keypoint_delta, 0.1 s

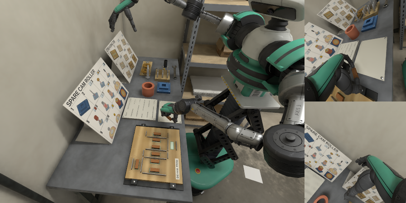R -141 224 785, 3 100 -1, -100 3 1, 96, tips 15 -12 123, 21 106 124, 4 106 125, -13 107 122, -28 104 102. L 114 604 520, -1 100 0, 61 0 -79, 22, tips 17 -21 107, 17 -71 108, 6 -45 63, -10 -42 56, -22 -41 51. Base. Camera 657, 2 68 73, 100 -3 0

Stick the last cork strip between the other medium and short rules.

R500500500 L501500469487501509513501490t500494498i501507498m500500500r500500500l500500501 B500500500
